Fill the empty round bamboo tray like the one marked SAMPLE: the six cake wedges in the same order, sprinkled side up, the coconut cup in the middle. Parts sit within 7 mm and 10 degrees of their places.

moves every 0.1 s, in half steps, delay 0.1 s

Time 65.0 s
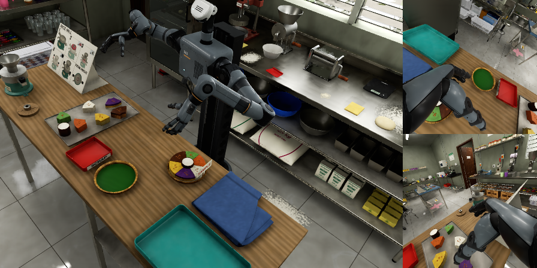C542 R397718645476566429404495527096t517487622i529606624m506607625r482607621e440732750 L485726521430564532502457590096t517513622i529394624m506393625r482393621e595732550

hold
R500496500 L500496500
R500486500e500486500 L500486500e500486500
R500472500e500472500 L500472500e500472500
R500460500e500462500 L500460500e500460500
R501452502e497454499 L500452500e499454498
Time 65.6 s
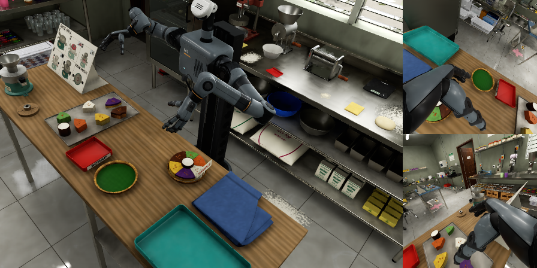C542 R397713645476566429404495527096t517487622i529606624m506607625r482607621e439728750 L485722521430564532502457590096t517513622i529394624m506393625r482393621e595729550

R501452502e497454499 L500452500e499456498
R500456500e497458499 L500456500e499460498
R499460498e497462499 L500460500e500462500
R500464500e500464500 L500464500e501464502
R500462500e503462501 L500462500e500464500
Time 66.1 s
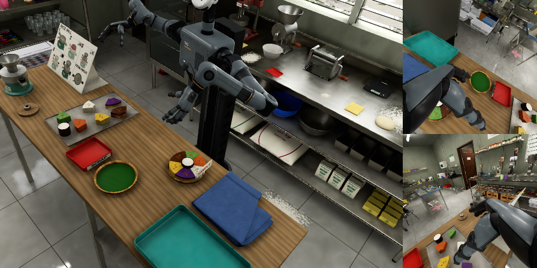C542 R397701645476566429404495527096t517487622i529606624m506607625r482607621e439717750 L485709521430564532502457590096t517513622i529394624m506393625r482393621e594718550

R502458499e500458500 L501458502e500460500
R502460499e500458500 L501458502e501458502
R500458500e500458500 L500458500e501458502
R500456500e500456500 L500456500e500456500
R500456500e500456500 L500456500e500456500
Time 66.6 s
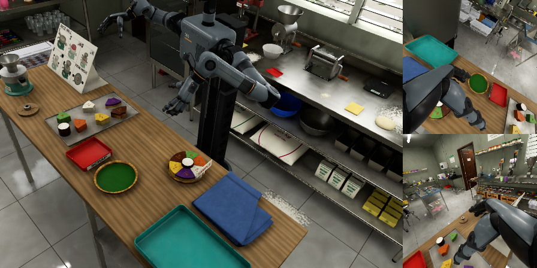C542 R397691645476566429404495527096t517487622i529606624m506607625r482607621e439705750 L485699521430564532502457590096t517513622i529394624m506393625r482393621e594706550

R500462500e503460501 L502464499e503460501
R500476500e508470504 L502476499e504470505
R501490502 L500488500
hold
hold
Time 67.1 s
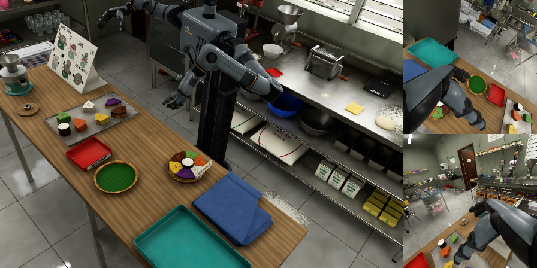C542 R397683645476566429404494527096t517487622i529606623m506607625r482607621e440697751 L486691521430564532502457590096t517513622i529394624m506393625r482393621e595697550

hold
hold
R500498500
B500500504
B501500513
L500500500 B502500524
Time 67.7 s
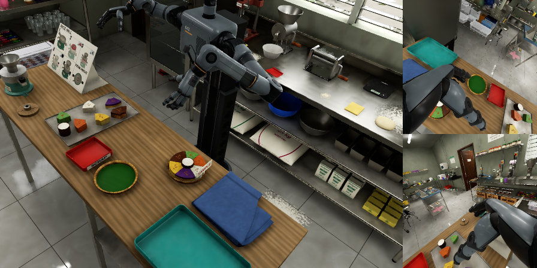C542 R397683645477566429404495527096t517487622i529606623m506607625r482607621e440697750 L486691521430564532502457590096t517513622i529394624m506393625r482393621e595698550

R500500496 L501500497 B503500534
L503502497 B504500542
B505500550
L502500499 B505500557
L502498499 B505500564
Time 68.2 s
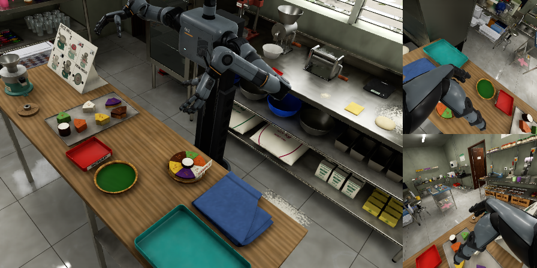C542 R399683626486566426401495513096t517487622i529606623m506607625r482607621e427696736 L504691515427564522490457590096t517513622i529394624m506393625r482393621e608698559

R502498499 B506500569
B507501575
R501500497 L502500499 B507501578
B507501581
B507501581
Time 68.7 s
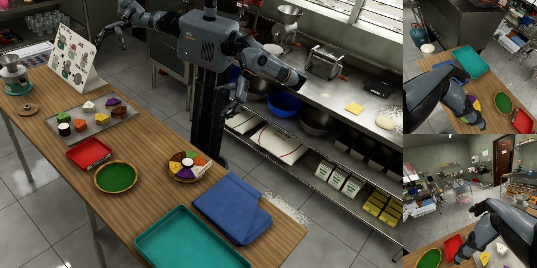C542 R411683589506566425401495487096t517487622i529606623m506607625r482607621e409696703 L542691510423564502467457584096t517513622i529394624m506393625r482393621e631698580

B507501581
B507501580
B507501577
B506501572
B506501567
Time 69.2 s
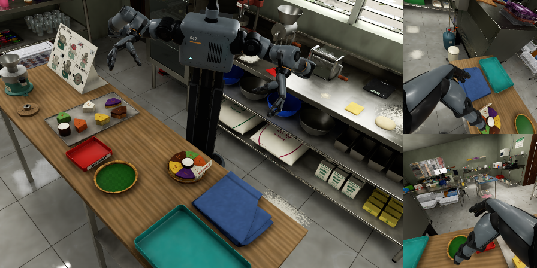C542 R434683557526566430408495460096t517487622i529606623m506607625r482607621e400696661 L581691516426564481445457572096t517513622i529394624m506393625r482393621e648698611

B505501561
B504501554
L498500501 B504501546
R497500503 B504501538
B503500528
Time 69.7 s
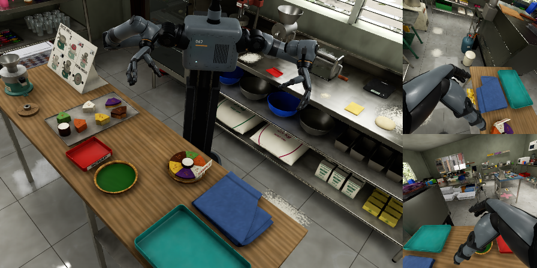C542 R460683534542566438420495440096t517487622i529606623m506607625r482607621e402696630 L612691529432564464430457557096t517513622i529394623m506393625r482393621e655698636

B501500519
L497498499 B500500510
R497498503 L496498501
L496498501
hold
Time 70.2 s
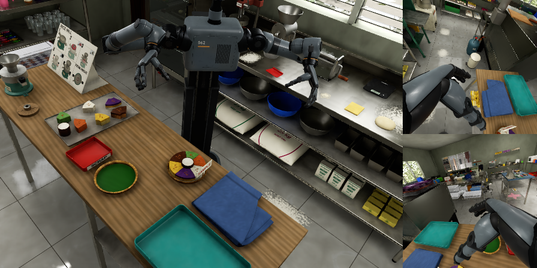C542 R469683528547566442425494434096t517487622i529606623m506607625r482607621e404696621 L622691535435564459425457551096t517513622i529394623m506393625r482393621e656698643

hold
hold
hold
hold
hold
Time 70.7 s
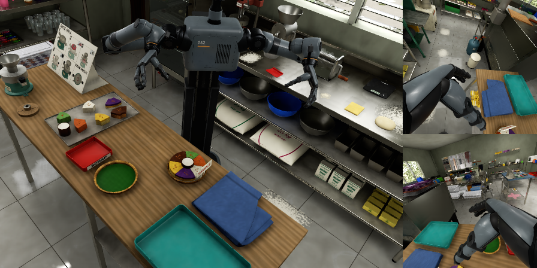C542 R469683528547566442425495434096t517487622i529606623m506607625r482607621e404697621 L621691535435564459425457551096t517513622i529394623m506393625r482393621e656698643

Rm500492500r500498500
Rm500470495r502475501
Rm500447475r505446485
Ri500499500m500448454r505441460
Rm500469457r502461446
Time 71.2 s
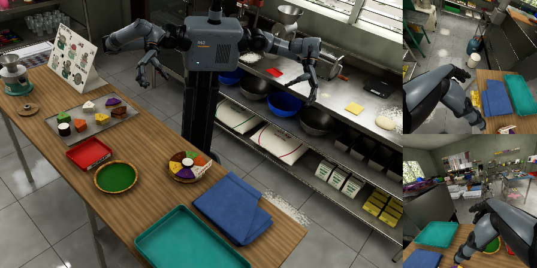C542 R469683528547566442425495434081t517487622i529606624m506563610r486566615e404697621 L621691535435564459425457551096t517513622i529394624m506393625r482393621e656698643

Rr501485464
Rr500497486
Rr500500495
hold
R504504500500498496500
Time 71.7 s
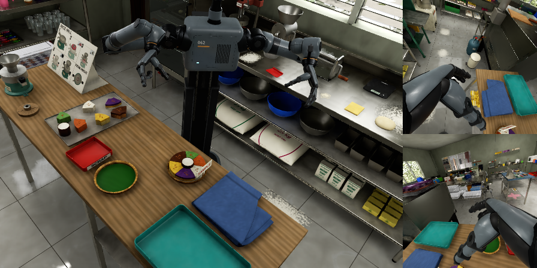C542 R469683528547566442425495434071t517487622i529605624m506544575r487540568e404697621 L621691535435564459425457551096t517513622i529394624m506393625r482393621e656698643

R511512502503496486500
R521520505507492474500e505514513
R531526510513490461500e503520520
R539528513516490445500e508532527
R544524516517490430500e512542538
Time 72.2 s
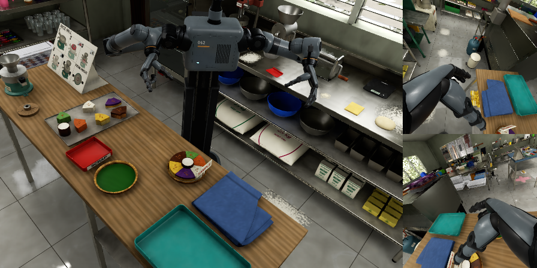C542 R475687530565556450431517430071t517487622i529605624m506544575r487540567e405700624 L621691535435564459425457551096t517513622i529394623m506393625r482393621e656698643

R543514518520492416500e517546547
R532500516525498401500e522552554
R510484509526508386500e529552566
R478472499528518374500e536550574
R436470488533528364500e544548584
